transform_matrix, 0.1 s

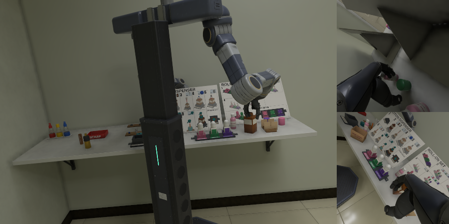R 304 -274 141, 0 0 -100, 49 87 0, 49, tips 15 15 124, 24 79 126, 7 79 125, -10 40 66, -22 39 59. L 582 218 76, 21 7 -98, -29 96 1, 57, tips 15 -11 125, 23 -82 126, 6 -82 125, -10 -40 66, -21 -39 59. Base. Camera -987 -716 532, 77 59 -24, 58 -80 -12
right matrix: -0.871 0.491 0.001 0.304 0.491 0.871 0.002 -0.274 0.000 0.002 -1.000 0.141; gripper: 0.049; thumb: 0.015 0.015 0.124; index: 0.024 0.079 0.126; middle: 0.007 0.079 0.125; ring: -0.010 0.040 0.066; little: -0.022 0.039 0.059
left matrix: -0.935 -0.285 0.210 0.582 -0.277 0.958 0.070 0.218 -0.221 0.007 -0.975 0.076; gripper: 0.057; thumb: 0.015 -0.011 0.125; index: 0.023 -0.082 0.126; middle: 0.006 -0.082 0.125; ring: -0.010 -0.040 0.066; little: -0.021 -0.039 0.059
base: 0.000 0.000 0.000

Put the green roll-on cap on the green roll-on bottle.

right index: 0.024 0.078 0.126; ring: -0.010 0.040 0.065; little: -0.021 0.039 0.059
left matrix: -0.934 -0.295 0.199 0.580 -0.287 0.955 0.070 0.216 -0.211 0.009 -0.978 0.074; gripper: 0.056; little: -0.022 -0.039 0.059
